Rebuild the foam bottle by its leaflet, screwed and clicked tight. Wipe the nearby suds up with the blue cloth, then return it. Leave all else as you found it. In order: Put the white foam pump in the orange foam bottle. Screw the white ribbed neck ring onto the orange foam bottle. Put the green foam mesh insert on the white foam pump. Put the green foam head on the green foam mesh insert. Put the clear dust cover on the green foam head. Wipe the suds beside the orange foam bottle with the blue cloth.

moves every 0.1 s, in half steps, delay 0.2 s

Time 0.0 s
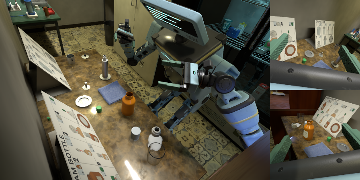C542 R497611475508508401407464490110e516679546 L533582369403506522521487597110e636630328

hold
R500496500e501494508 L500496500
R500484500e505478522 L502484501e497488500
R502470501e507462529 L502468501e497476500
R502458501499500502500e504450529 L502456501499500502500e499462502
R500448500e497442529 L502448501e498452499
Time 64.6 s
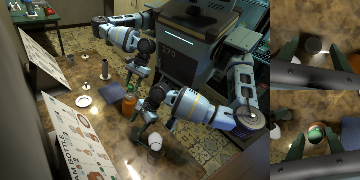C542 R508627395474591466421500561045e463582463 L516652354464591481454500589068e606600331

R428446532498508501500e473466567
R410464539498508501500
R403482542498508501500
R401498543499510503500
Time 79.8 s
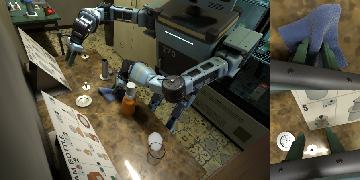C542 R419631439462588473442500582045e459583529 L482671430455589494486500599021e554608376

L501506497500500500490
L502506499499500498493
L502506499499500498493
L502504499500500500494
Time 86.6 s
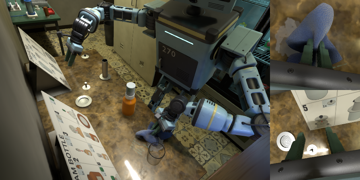C542 R419631439462588473442500582045e459582529 L538670357460591487470500595011e629609332

L495502436
L518502444
L543502461
L560502478
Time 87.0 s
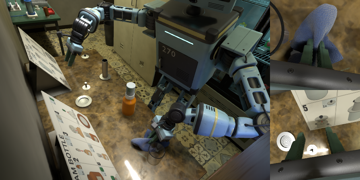C542 R419631439462588473442500582045e459582529 L537670345459590488470500595011e632606331

L565504492
L551504518
L532504544
L519504553
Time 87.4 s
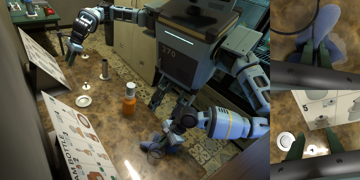C542 R419631439462588473442500582045e459582529 L548670344459590487470500595011e644603332

L511504548
L507504532
hold
hold
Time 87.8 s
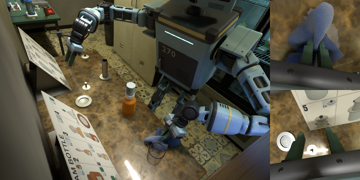C542 R419631439462588473442500582045e459582529 L551670353459590487470500595011e644605333

hold
L501484502
L501462502
L498434501
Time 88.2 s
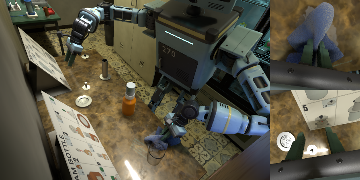C542 R419631439462588473442500582045e459582529 L551669353459590487470500595011e644605333

L494412502
L485402506e483462485
L474402508e467462484
L462404511500502500500e448468484
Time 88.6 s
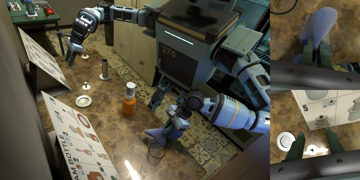C542 R419631439462588473442500582045e459582529 L550651354459590487470500595011e643598330

L455406516
L454408517500502500500
L457414515500502500500
L472448509500502500500
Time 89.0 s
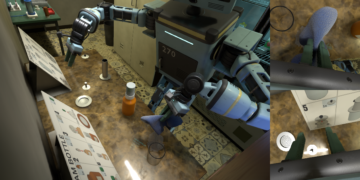C542 R419631439462588473442500582045e459582529 L541630357459590488471500596011e631591327

L489482502
hold
hold
hold
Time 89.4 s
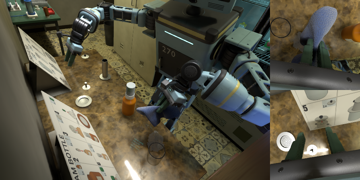C542 R419631439462588473442500582045e459582529 L537623358459590488472500596011e625589327

hold
hold
hold
hold
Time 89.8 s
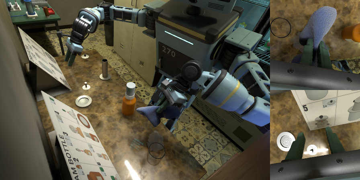C542 R419631439462588473442500582045e459582529 L537623358459590488472500596011e625589327

hold
hold
hold
hold
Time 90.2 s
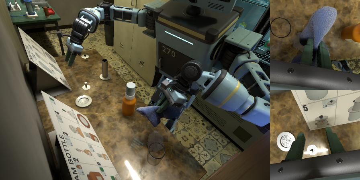C542 R419631439462588473442500582045e459582529 L537623358459590488472500596011e625589327

hold
L501500502
L501494512
L502484528
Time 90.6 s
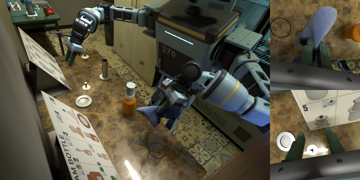C542 R419631439462588473442500582045e459582529 L538623358459590488472500596011e625589327

L502470552500502500500
L503460573
L504454584500502500500e433468504
L506452590500504500500
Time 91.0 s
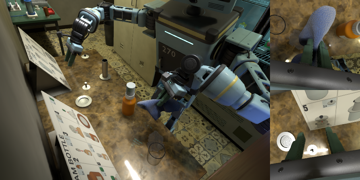C542 R419631439462588473442500582045e459582529 L538617369459590488473500596011e618587327

L505450593
L504452594500502500500
L496456594500504500500e400448534
L488468596500504500500e409428540
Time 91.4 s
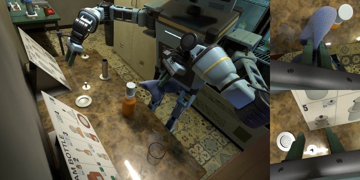C542 R419631439462588473442500582045e459582529 L539607389458590489475500597011e598578330

L471488592500504500500e408442553
L453508588501504502500e410476559
L437534572503504501500e421510554
L428552551501506502500
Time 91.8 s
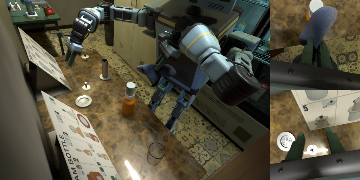C542 R419631439462588473442500582045e459582529 L533604409458590490478501598011e577567342

L425562536
L425566529499504503500
L425568525
L424570523501504502500
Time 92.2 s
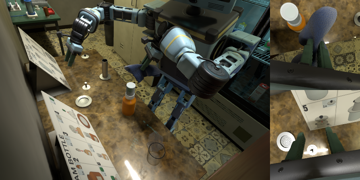C542 R419631439462588473442500582045e459582529 L517616419457590491481500598011e565574351

L424570523501504502500e471552536
L424570523499504503500e472554541
L425570525499504503500
L425570525501504502500
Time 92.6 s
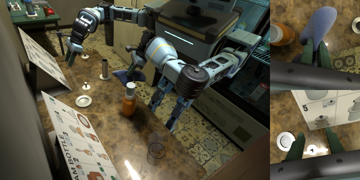C542 R419631439462588473442500582045e459582529 L498634425457590492483500599011e558584360

L431572523501504502500
L442574518500504500500
L459572511
L476572504499502503500
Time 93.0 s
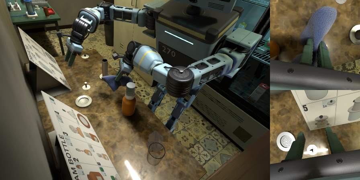C542 R419631439462588473442500582045e459582529 L485647430457590493485500599011e553593370

L490570500
L497570499
L500556500
L502540499
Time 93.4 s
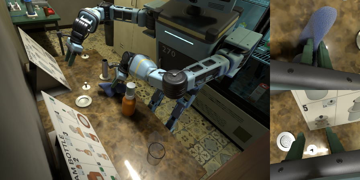C542 R419631439462588473442500582045e459582529 L482663430456589493486500599011e553601374

L501522497
hold
hold
hold
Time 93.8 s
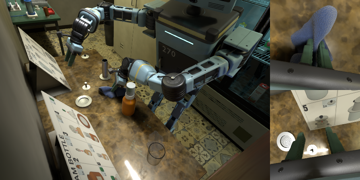C542 R419631439462588473442500582045e459582529 L481668430455589493486500599011e553604375

L500502500500502500540
L500502500500502500540
L500502500500500500540
L500500500500500500531
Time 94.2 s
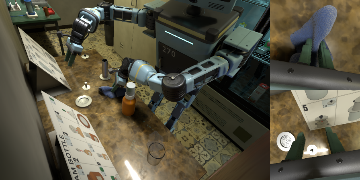C542 R419631439462588473442500582045e459582529 L482668430455589494487500599029e553604375

L500500500
hold
hold
L500488500
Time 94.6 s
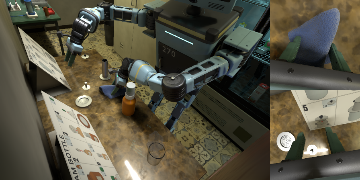C542 R419631439462588473442500582045e459582529 L482668430455589494487500599060e553605375

L500472500
L501448502e492466491
L504424502500500500509
L512410507
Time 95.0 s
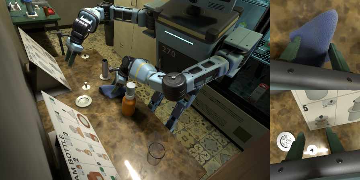C542 R419631439462588473442500582045e459582529 L482662430455589494487500599060e553601374

L522404511500500500511
L529410514
L530416516501500497503
L525434515
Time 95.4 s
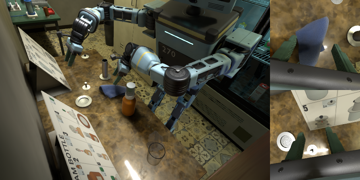C542 R419631439462588473442500582045e459582529 L486642433455589494487500599077e552590371

L517456510
L509476506
hold
L500498500
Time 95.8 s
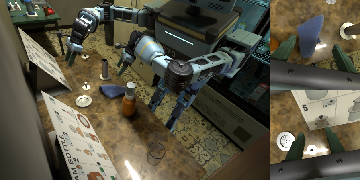C542 R419631439462588473442500582045e459582529 L490631435456590494487500599080e551585370

hold
hold
hold
hold
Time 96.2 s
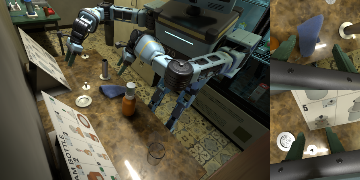C542 R419631439462588473442500582045e459582529 L491631435456590494487500599080e551585370

hold
hold
hold
hold
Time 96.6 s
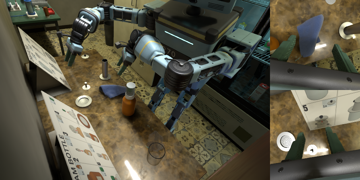C542 R419631439462588473442500582045e459582529 L490631435456590494487500599080e551585370

hold
hold
hold
hold
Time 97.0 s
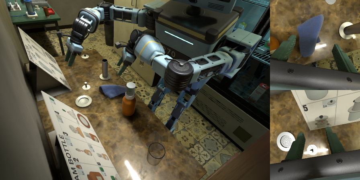C542 R419631439462588473442500582045e459582529 L490631435456590494487500599080e551585370

hold
hold
hold
hold
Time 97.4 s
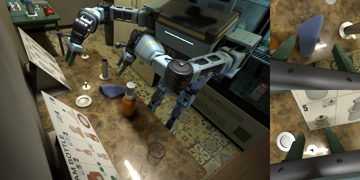C542 R419631439462588473442500582045e459582529 L490631435456590494487500599080e551585370

done
